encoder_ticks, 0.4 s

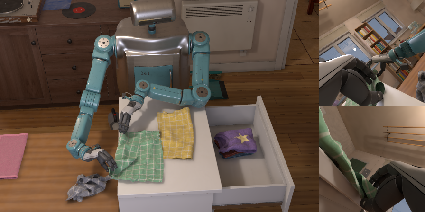R joints 65 15 -9 32 124 -55 -103, 759 -194 225, 65 64 -41, 29 29 91, 34, tips 15 23 124, 21 71 125, 4 71 125. L joints 75 1 -80 102 -5 -79 72, 538 -149 237, 57 -23 -79, -73 30 -61, 30, tips 15 -25 124, 21 -70 125, 4 -70 125. Torso joints 241. Base. Camera 1986 -29 1600, -76 2 -65, 5 100 -2
2790,2218,1948,2417,3456,1423,875,34,15,23,124,21,71,125,4,71,125,2897,2055,1139,3210,1988,1151,2865,30,15,-25,124,21,-70,125,4,-70,125,241,0,0,2048

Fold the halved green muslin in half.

2772,2234,1944,2471,3449,1437,914,34,15,22,124,21,71,125,4,71,125,2911,2056,1141,3174,2001,1186,2869,30,15,-24,124,21,-70,125,4,-70,125,241,0,0,2048
